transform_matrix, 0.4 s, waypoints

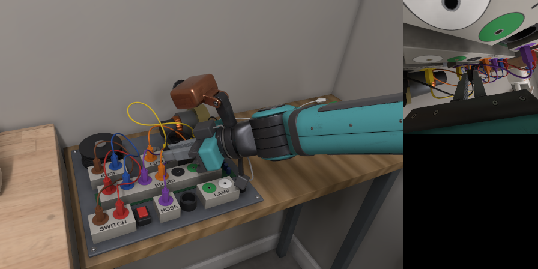R 559 358 60, 43 78 -45, -88 48 0, 13. Camera 52 408 461, 80 -18 -57, -18 -98 5
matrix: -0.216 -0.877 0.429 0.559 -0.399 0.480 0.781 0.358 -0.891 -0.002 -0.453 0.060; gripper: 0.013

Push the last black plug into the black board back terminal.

matrix: -0.215 -0.877 0.430 0.550 -0.397 0.480 0.782 0.352 -0.892 -0.003 -0.451 0.061; gripper: 0.000
